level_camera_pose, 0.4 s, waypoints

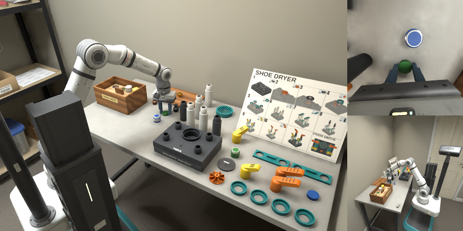R -74 737 1150, 0 100 1, -96 0 27, 37. Base. Camera 752, -2 55 83, 100 4 0
R482684538500600501404500527037 B500500500

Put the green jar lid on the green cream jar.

R483670535500600501404500527025
